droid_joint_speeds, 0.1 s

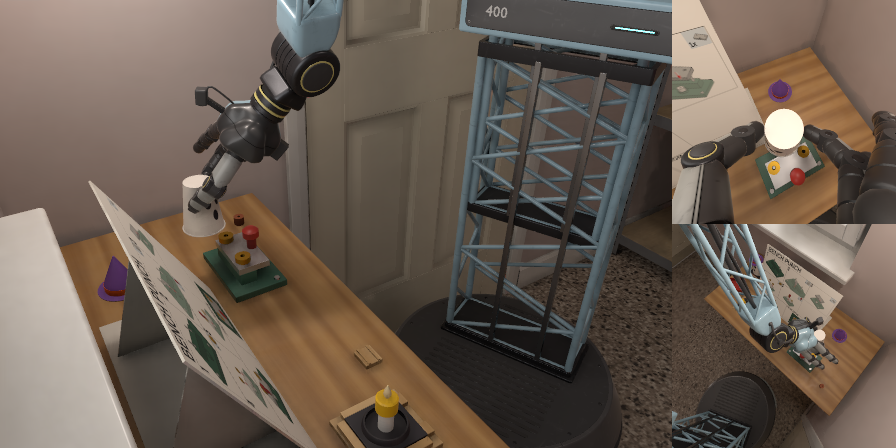R joints 11 57 -25 131 1 -39 123, 531 -390 911, 39 -51 -77, -80 -61 0, 50, tips 0 -38 176, 30 116 164, 0 35 178, -30 116 164. Torso joints 675. Base. Camera 1122 295 1392, -69 -49 -53, -57 82 -1

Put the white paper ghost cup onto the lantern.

[-0.24, -0.05, 0.10, 0.13, -0.10, -0.12, -0.16, 0.77, 0.000, 0.000, 0.000, 0.000, 0.000, 0.000, 0.000, 0.000, 0.000, 0.000, 0.000, 0.000, -0.007, 0.000, 0.000, 0.00]
